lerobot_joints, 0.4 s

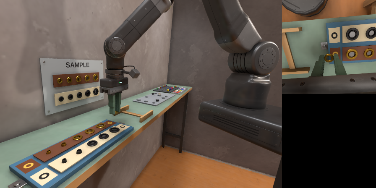R joints -71 51 87 -1 43 40, 285 461 62, 0 -1 -100, -53 85 -1, 22. Torso joints 494. Base. Camera -217 654 244, 83 -51 -22, -51 -86 5
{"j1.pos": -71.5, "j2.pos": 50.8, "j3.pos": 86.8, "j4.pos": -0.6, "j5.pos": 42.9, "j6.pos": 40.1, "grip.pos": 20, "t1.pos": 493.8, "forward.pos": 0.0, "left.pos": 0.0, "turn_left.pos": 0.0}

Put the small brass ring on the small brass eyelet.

{"j1.pos": -80.1, "j2.pos": 57.4, "j3.pos": 70.8, "j4.pos": -0.2, "j5.pos": 52.0, "j6.pos": 48.4, "grip.pos": 0, "t1.pos": 493.7, "forward.pos": 0.0, "left.pos": 0.1, "turn_left.pos": 0.0}
